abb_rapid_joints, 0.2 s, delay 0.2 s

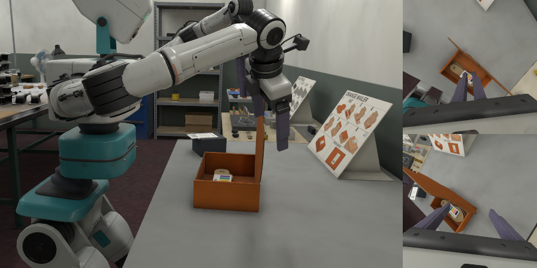R joints 106 56 -84 78 -60 88 -171, 535 -258 246, 16 53 -83, 36 -81 -45, 115. L joints 125 15 -96 72 -60 93 -74, 495 29 294, 11 -15 -98, 73 -66 18, 14. Torso joints 272. Base. Camera 418 -1122 421, -5 97 -22, 100 6 2
T_ROB_R: MoveAbsJ [106.3,56.4,-83.8,78.3,-59.6,88.2,-171.2], vmax, fine, tool0;
T_ROB_R: g_MoveTo 115.4;
T_ROB_L: MoveAbsJ [124.8,15.3,-95.8,71.9,-60.0,93.0,-73.7], vmax, fine, tool0;
T_ROB_L: g_MoveTo 14.0;
Set_torso [271.9];
Set_base [0.0,0.0,0.0];

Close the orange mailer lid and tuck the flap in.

T_ROB_R: MoveAbsJ [106.2,56.6,-83.8,78.4,-59.7,88.0,-171.2], vmax, fine, tool0;
T_ROB_L: MoveAbsJ [126.4,14.8,-92.6,57.0,-59.3,100.5,-100.8], vmax, fine, tool0;
T_ROB_L: g_MoveTo 3.9;
Set_base [-0.1,-0.1,0.0];
